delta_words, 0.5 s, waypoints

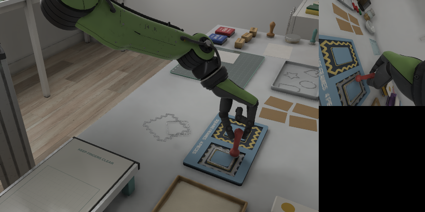R 190 470 610, 2 92 -39, 100 -2 1, 6, tips 15 31 123, 16 60 125, 6 45 62, -10 43 56. Camera 549, 0 54 84, 100 0 0

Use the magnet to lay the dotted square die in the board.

R left 10 up 1 tipaway 4 cw 1 tipright 2 close 6t501510497i501491497m500500500r500500500
